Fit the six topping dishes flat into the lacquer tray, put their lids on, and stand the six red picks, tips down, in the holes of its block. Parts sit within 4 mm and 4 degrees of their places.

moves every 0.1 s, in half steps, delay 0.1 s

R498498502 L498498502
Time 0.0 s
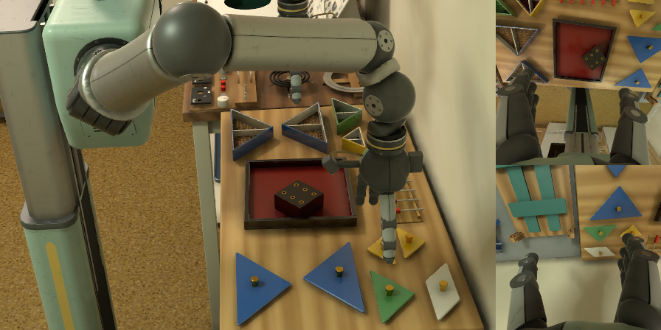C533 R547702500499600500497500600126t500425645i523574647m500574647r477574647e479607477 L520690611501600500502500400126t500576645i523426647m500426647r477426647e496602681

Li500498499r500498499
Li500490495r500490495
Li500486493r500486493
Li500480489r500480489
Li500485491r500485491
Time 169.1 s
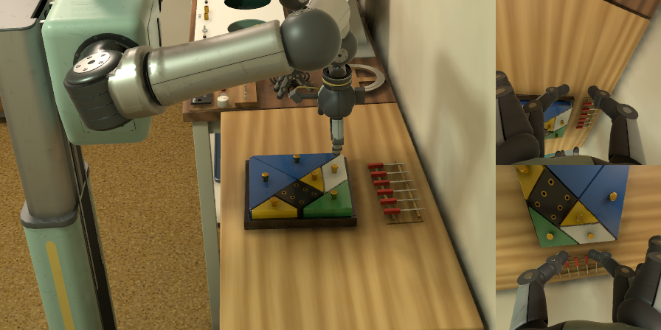C533 R539726599500600509499491600030t500475645i523602630m500523646r477599632e520632524 L540726668527596499596473502029t500524645i523398630m500478647r477398629e479637725

R494500397e481498411 L535500382525564487500i500500499e601466413
R492498399r500503497e475496410 L533500384527564487500
R492498399r500503498 L530500386529564488500i500499499
R492498399 L531498384531562490500
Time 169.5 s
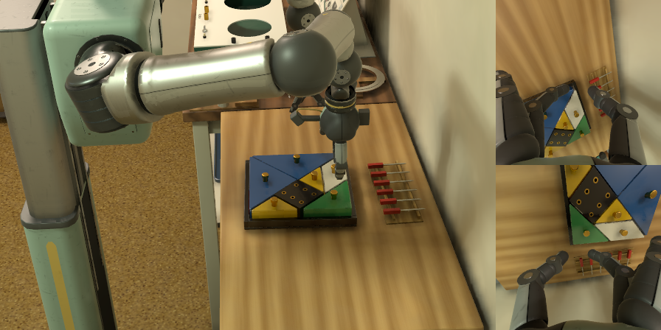C533 R539726576500600509499491600030t500475645i523602630m500523646r477600632e514632503 L548726642536593503582470451029t500524645i523401632m500478647r477398629e500630703

R492500399r500503497 L533498382531562490500i500497498
R492500399 L535502382533562490500i500497497
R492498399e452502425 L535510384535562490500i500498498e546490358
R494498401e450504431 L535526384537560492500
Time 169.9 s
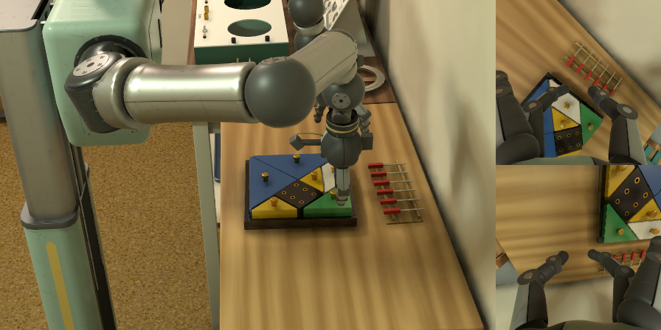C533 R537726554500600509499491600030t500475645i523602630m500523646r477602629e504633485 L557727616544589508547484413029t500524645i523398630m500478647r477398629e514627674

R491498403e448506435 L535540384537558492500
R493498415e453506447 L530552392530546494500
R494498432 L530558401522536495500
R496498462 L520558433512520497500
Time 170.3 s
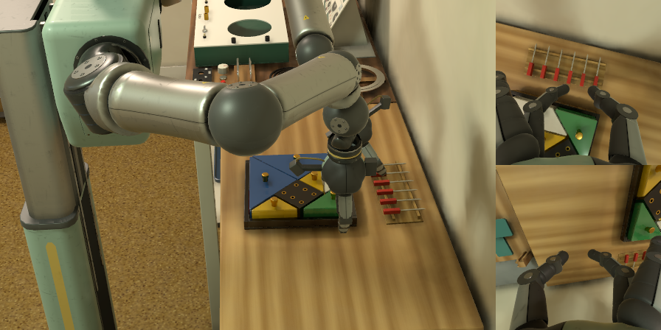C533 R536726535500600510499490600030t500475645i523602630m500523646r477603629e493635472 L564738591551585512513506401029t500524645i523397629m500478647r477398629e518634643

R497498486 L512558463504508498500
R498498498 L505554486
L500548498e504546494
L498534500e506544504
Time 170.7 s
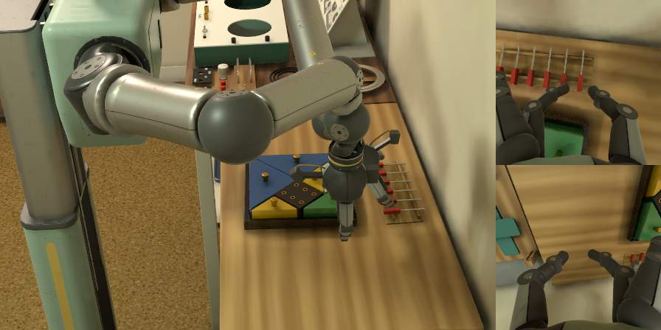C533 R536726532500600509499491600030t500475645i523602630m500523646r477603629e491635471 L566750586552585512509508401029t500524645i523397629m500478647r477398629e518645635

L498518502e506534506
L498506502
hold
hold
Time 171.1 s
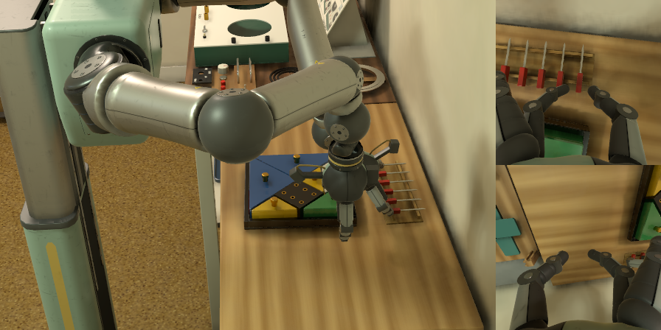C533 R536726532500600509499491600030t500475645i523602630m500523646r477603629e491635471 L566753585552585511509508401029t500524645i523397629m500478647r477398629e519649636

L498498504
hold
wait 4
R498498504 L498498504
R498498506
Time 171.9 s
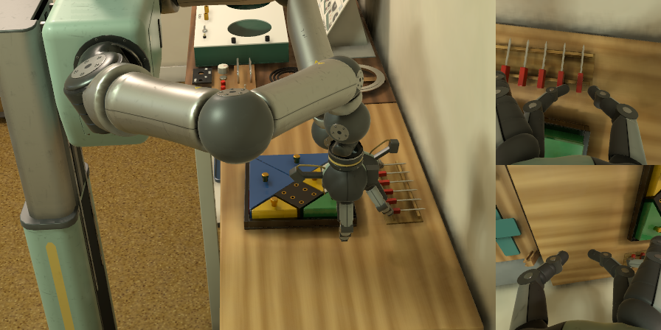C533 R536726532500600509499491600030t500475645i523602630m500523646r477603629e492635471 L566753586552585511509508401029t500524645i523397629m500478647r477398629e519649637

L498498504
hold
hold
hold
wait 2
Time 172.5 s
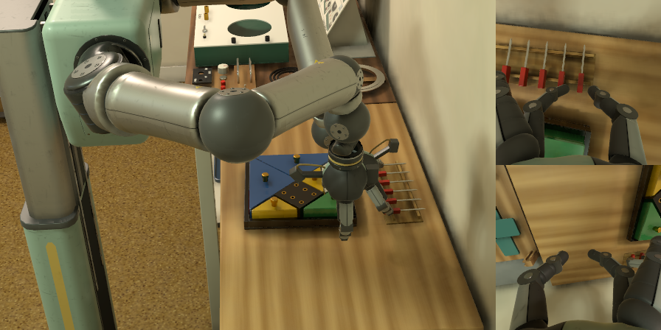C533 R536726533500600509499491600030t500475645i523602630m500523646r477603629e492635471 L566753586552585511509508401029t500524645i523397629m500478647r477398629e519649637

L498502502t500495500m500504500
L498506500t500494500m500505500
L498514500t500494500m500505500
L498518500t500494500m500505500
L498516502t500494500m500505500
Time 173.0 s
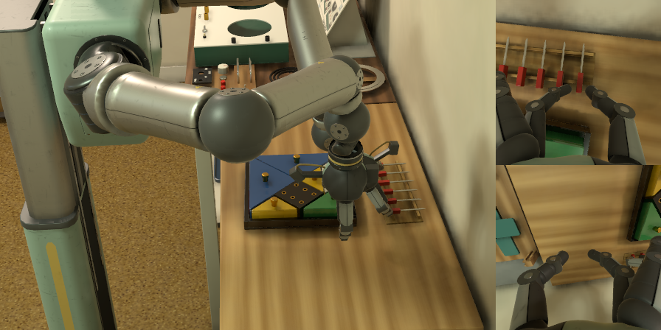C533 R536726533500600509499491600030t500475645i523602630m500523646r477603629e492635471 L566756586552585512509508401019t500519645i523397629m500483647r477398629e519651636

L498510502t500494500m500505500
Lt500494500m500505500
L498500502t500494500m500505500
Lt500498499m500501499
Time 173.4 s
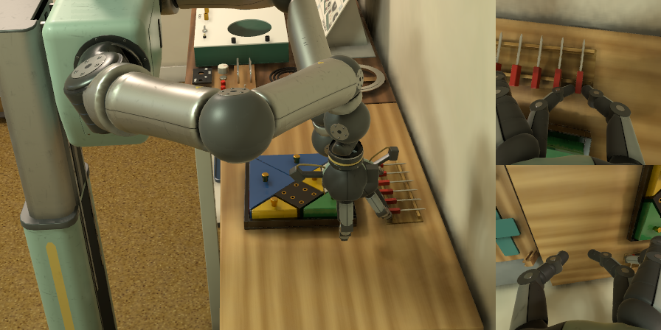C533 R536726533500600509499491600030t500475645i523602630m500523646r477603629e492635471 L566758586552585511509508401008t500513646i523397629m500488647r477398629e519652636

Lt500496498i500501501m500507497r500501501
Lt500492496i500506505m500514494r500505504
Lt500489495m500517492r500506505
L498496502i500506505r500506505
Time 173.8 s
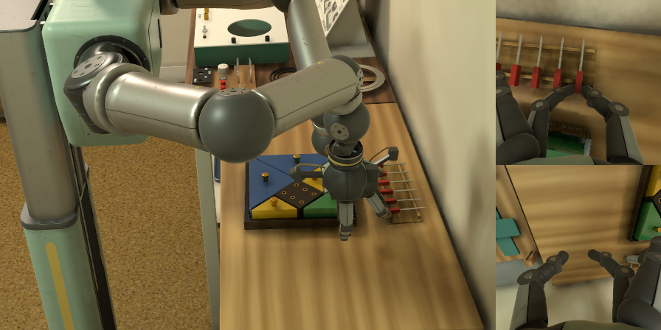C533 R536726533500600509499491600030t500475645i523602630m500523646r477603629e492635471 L566758586552585511509508401005t500512645i523400632m500489646r477400631e519652636

L498488502i500506505m500516493r500506505
L498468502498500500500i500506505r500506505
L494446502496500502500i500507505r500507505
L482430505487500511500r500507504
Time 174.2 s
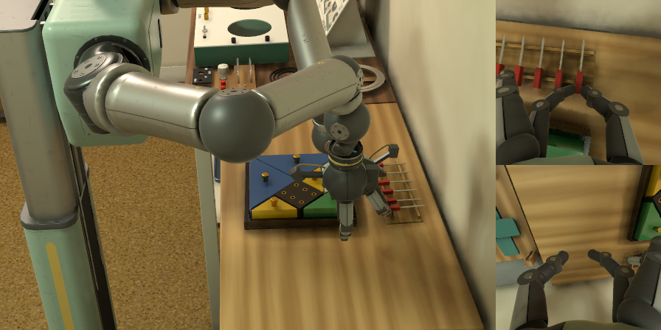C533 R536726533500600509499491600030t500475645i523602630m500523646r477603629e492635471 L566753586552585511509507401005t500512645i523407637m500489646r477407637e519647638

L468426506479498523500r500507504
L456434508466494534500i500503502r500507504
L444446507455492544500i500504502r500507504
L441458509453488547500
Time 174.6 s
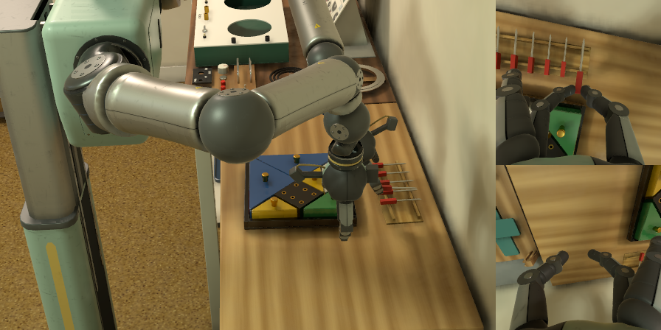C533 R536726533500600509499491600030t500475645i523602630m500523646r477603629e492635471 L558739586534594494513489401005t500512645i523412641m500489646r477415642e519640660

L443462509453484547500
R498498500 L446466507453480547500i500504502r500503501
L448470507455476550500
L452472507459472550500
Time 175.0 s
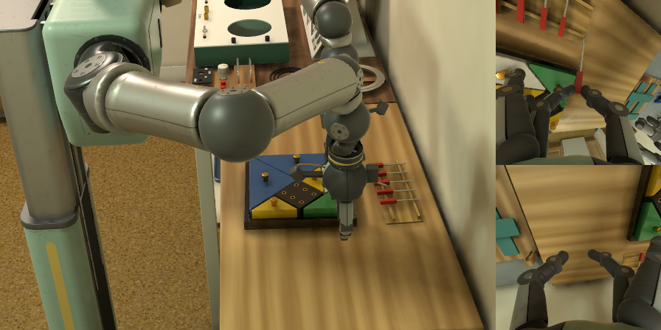C533 R536726533500600509499491600030t500475645i523602630m500523646r477603629e492635471 L546731587504593463534464413005t500512645i523417643m500489646r477421645e515648684

L454474507461468550500i500503501r500501500
L454478507465464552500
L455482510469462552500i500503501
L458484508473460549500e454552562
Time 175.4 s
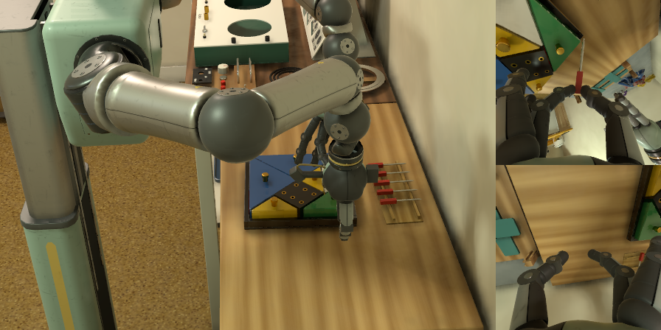C533 R536726533500600509499491600030t500475645i523602630m500523646r477603629e492635471 L536726588485576437568462438005t500512645i523420644m500489646r477422645e507660699

L458486506477456549500
L458490506481456549500
L460494504485458547500
L466506504490462541500
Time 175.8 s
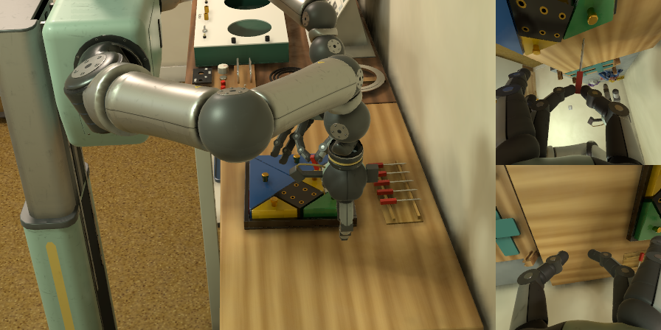C533 R536726533500600509499491600030t500475645i523602630m500523646r477603629e492635471 L527724589484559421594485470005t500512645i523422645m500489646r477422645e496671711

L474518503494470532500
L484520501497482520500
L492516500
L496510500500498502500
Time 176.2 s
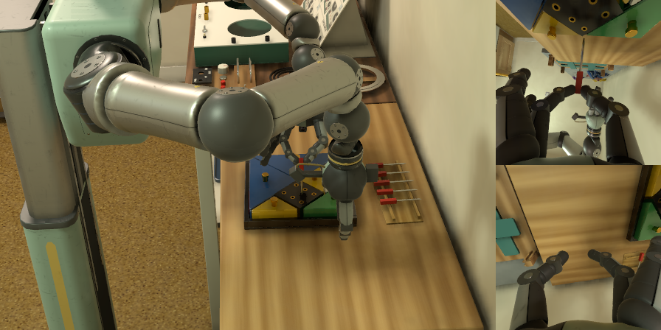C533 R536726533500600509499491600030t500475645i523602630m500523646r477603629e492635471 L522727589489553416599504489005t500512645i523422645m500489646r477422645e492676714

hold
hold
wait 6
L498498498
hold
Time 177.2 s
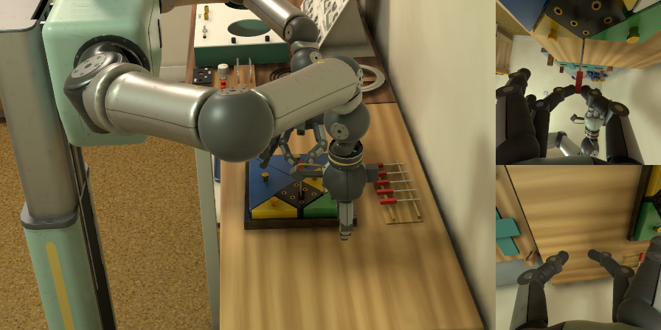C533 R536726533500600509499491600030t500475645i523602630m500523646r477603629e492635471 L522728589489553416599505490005t500512645i523422645m500489646r477422645e492677714

hold
hold
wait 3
L498500502498498500500
L498500502496496500500
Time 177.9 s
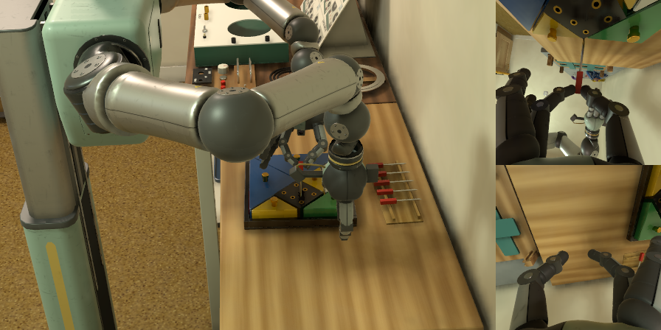C533 R536726533500600509499491600030t500475645i523602630m500523646r477603629e492635471 L522728589489552415599505490005t500512645i523422645m500489646r477422645e491677714

L498500502496496500500
L500504504496496500500
L500510504
L500516502
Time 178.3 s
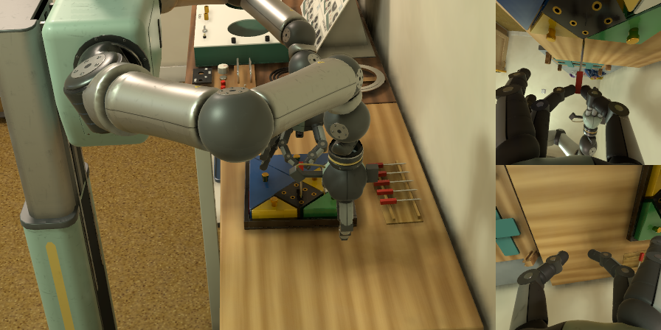C533 R536726533500600509499491600030t500475645i523602630m500523646r477603629e492635471 L522729589491550414600504493005t500512645i523422645m500489646r477422645e489679716

L498520500
L498524500
L498522500
L498522500
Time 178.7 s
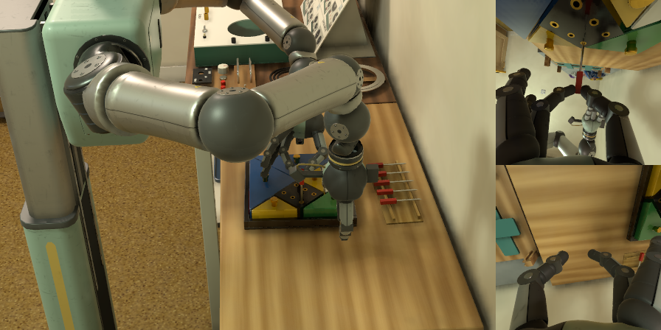C533 R536726533500600509499491600030t500475645i523602630m500523646r477603629e492635471 L522734589491550414600504493005t500512645i523422645m500489646r477422645e489681715

L500520500
L502518500498500502500
L502512500
L500506500
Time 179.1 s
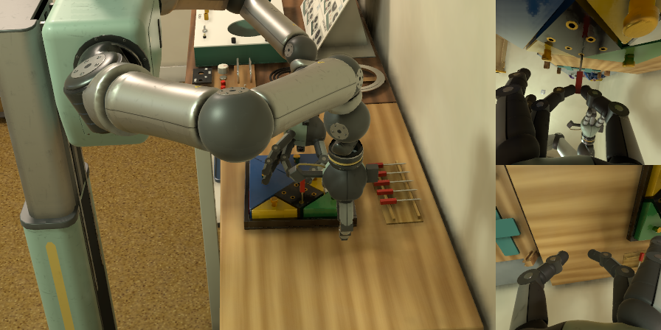C533 R536726533500600509499491600030t500475645i523602630m500523646r477603629e492635471 L523739589491549414600505492005t500512645i523422645m500489646r477422645e489683714

hold
L498500502
hold
hold
hold
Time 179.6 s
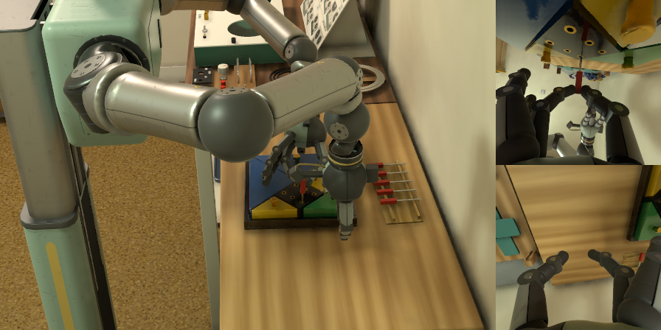C533 R536726533500600509499491600030t500475645i523602630m500523646r477603629e492635471 L523739589491549413600505492005t500512645i523422645m500489646r477422645e489683714

Lt500495498m500508497
L498502502t500501500m500501500
Lm500499500
Lt500501500
Lt500501500m500499500
Lt500501500
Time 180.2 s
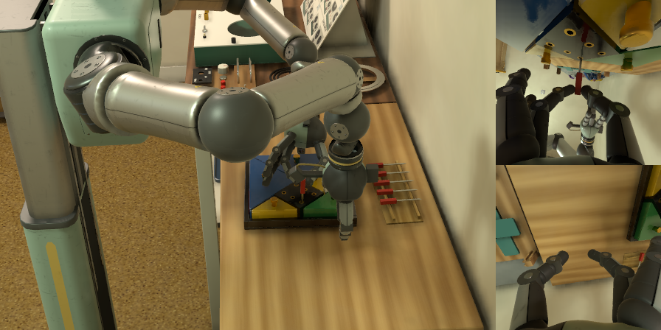C533 R536726533500600509499491600030t500475645i523602630m500523646r477603629e492635471 L523739589491549414600505493008t500513645i523422645m500487647r477422645e489683714

L498498502t500505500i500498499m500495500r500498499
L498496504t500509500i500488494m500492500r500488494
L500488504t500509500i500483491m500492500r500486492
L500476504502500498500i500484490r500483490
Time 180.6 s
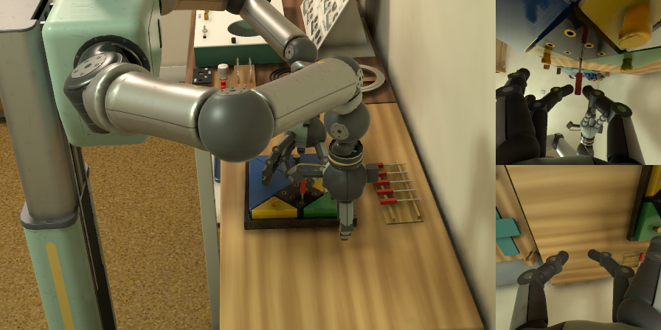C533 R536726533500600509499491600030t500475645i523602630m500523646r477603629e492635471 L523739590491549414600505493019t500519645i523415642m500482647r477416642e489683714

L504454504504502492500i500489492r500486490
L512438503509504482500i500492493r500490492e518454501
L526448503520510467500i500494495
L536470504531516454500
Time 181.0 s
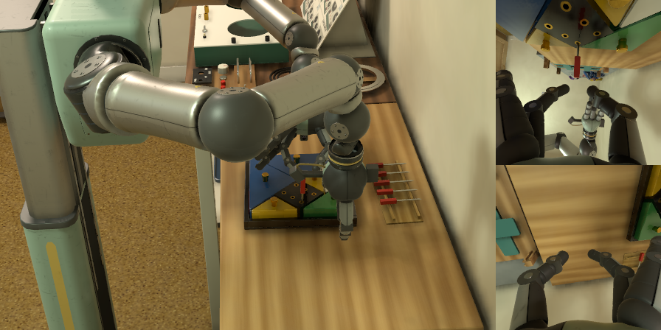C533 R536726533500600509499491600030t500475645i523602630m500523646r477603629e492635471 L526729591494555417599496490027t500523645i523401632m500478647r477402633e492674715

L544482502539522444500i500498498r500493494
L548494503543526442500
L550498503545530444500r500496496
L548498503547532447500
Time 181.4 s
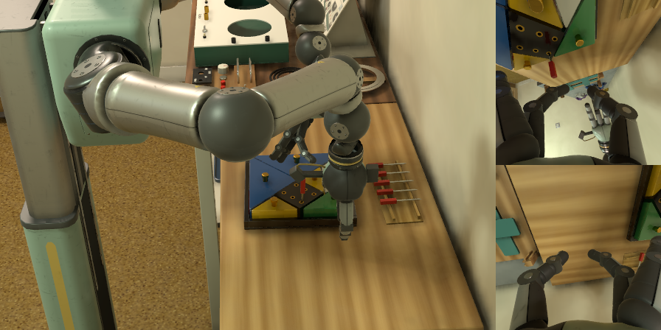C533 R536726533500600509499491600030t500475645i523602630m500523646r477603629e492635471 L536726592508577436587463467028t500523645i523398630m500478647r477397629e503662705

L548498503549532451500
L548498503551534453500
L548500503555536455500e543430404
L548508505556536459500
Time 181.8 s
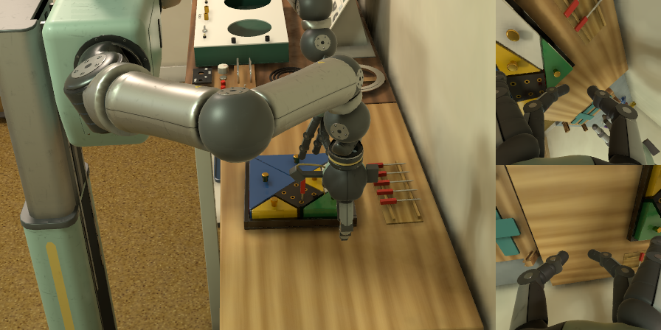C533 R536726533500600509499491600030t500475645i523602630m500523646r477603629e492635471 L548726593526589464557455431028t500523645i523398629m500478647r477398629e513648687

L550526505558536465500
L548544503560536469500
L546554503560534473500
L540558504553530477500
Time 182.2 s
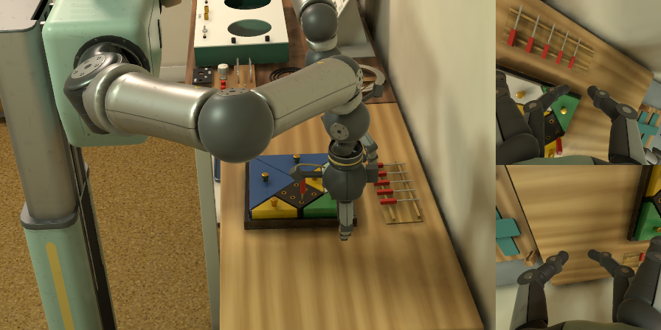C533 R536726533500600509499491600030t500475645i523602630m500523646r477603629e492635471 L560733594543590494525482405028t500523645i523398629m500478647r477398629e519642663

L528560504539522484500
L514560503523512491500
L504558504510506497500
L500552504
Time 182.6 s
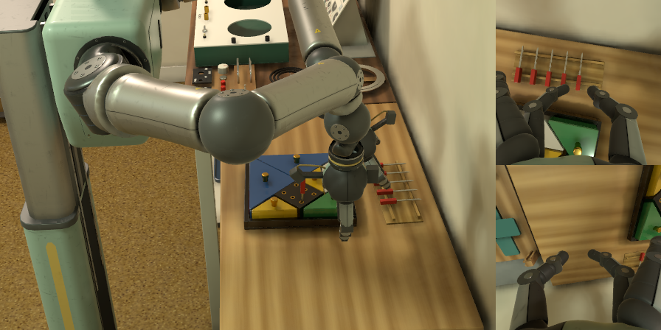C533 R536726533500600509499491600030t500475645i523602630m500523646r477603629e492635471 L566746595552585511510507401028t500523645i523398629m500478647r477398629e521648649

L498536502500500500500
L496520502
L496506500
hold
